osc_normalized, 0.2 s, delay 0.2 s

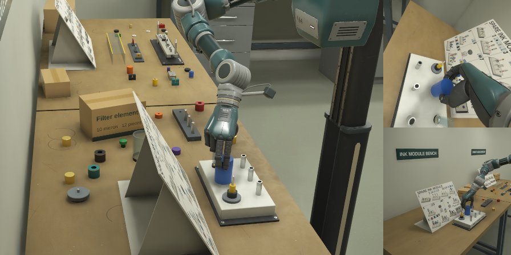R 398 206 101, 0 -1 -100, 53 85 -1, 39, tips 15 20 124, 24 74 125, 6 75 125, -10 42 56, -22 42 51. Base. Camera 891 1407 803, -28 -86 -43, -95 29 5

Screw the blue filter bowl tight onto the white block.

[0.004, 0.007, -0.001, -0.003, 0.004, -0.711, 0.49, 0.002, 0.019, -0.006, -0.001, -0.010, 0.000, 0.000, 0.000, 0.000, 0.003, 0.009, -0.003, 0.000, 0.000, 0.000, 0.000, 0.000, 0.000]
